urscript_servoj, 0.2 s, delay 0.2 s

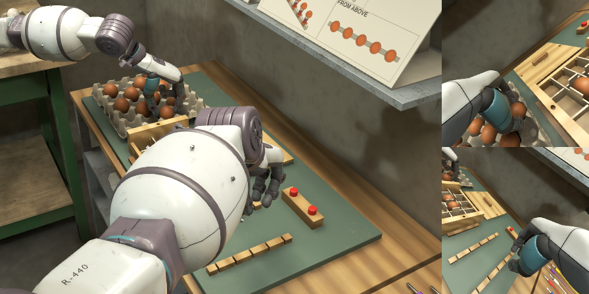R joints 124 75 -99 111 75 -51 24, 718 -383 174, 0 0 -100, 96 29 0, 19, tips 21 38 153, 30 78 155, 6 77 155. L joints 91 43 -67 101 47 -69 42, 813 136 82, 0 0 -100, -97 24 0, 20, tips 21 -29 153, 23 -85 155, 9 -54 86. Torso joints 419. Base. Camera 258 -919 801, 47 66 -58, 83 -56 2
servoj([2.1706, 1.3079, -1.7350, 1.9344, 1.3140, -0.8927, 0.4238]) # right
rq_move(214) # right
set_thumb([0.021, 0.038, 0.153]) # right
set_index([0.030, 0.078, 0.155]) # right
set_middle([0.006, 0.077, 0.155]) # right
servoj([1.5934, 0.7510, -1.1645, 1.7636, 0.8285, -1.1965, 0.7356]) # left
rq_move(213) # left
set_thumb([0.021, -0.029, 0.153]) # left
set_index([0.023, -0.085, 0.155]) # left
set_middle([0.009, -0.054, 0.086]) # left
set_torso([0.419])
set_base([0.000, 0.000, 0.0000])

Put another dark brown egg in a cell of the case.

servoj([2.1707, 1.3088, -1.7349, 1.9351, 1.3140, -0.8926, 0.4237]) # right
rq_move(213) # right
servoj([1.6079, 0.7524, -1.1556, 1.7716, 0.8433, -1.2160, 0.7323]) # left
rq_move(245) # left
set_thumb([0.022, -0.040, 0.151]) # left
set_index([0.025, -0.074, 0.153]) # left
set_middle([0.009, -0.054, 0.080]) # left
